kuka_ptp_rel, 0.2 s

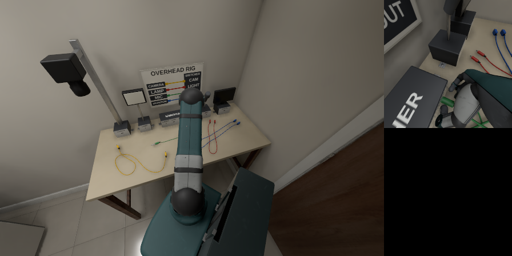R joints 61 52 85 19 86, 410 -564 897, 66 5 -75, -56 -64 -53, 23, tips 16 20 107, 17 72 108, 7 44 67. Torso joints 677. Base. Head -59 47. Camera -18 104 1629, 36 -59 -73, -86 -52 0

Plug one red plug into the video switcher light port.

PTP_REL {A1 1.15, A2 -3.56, A3 2.77, A4 0.79, A5 0.01}
GRIP(23.7)
SET_thumb({thumb_x 0.2, thumb_y 2.0, thumb_z 0.2})
SET_index({index_x 0.5, index_y -2.8, index_z 0.8})
SET_middle({middle_x 0.0, middle_y -0.1, middle_z 3.5})
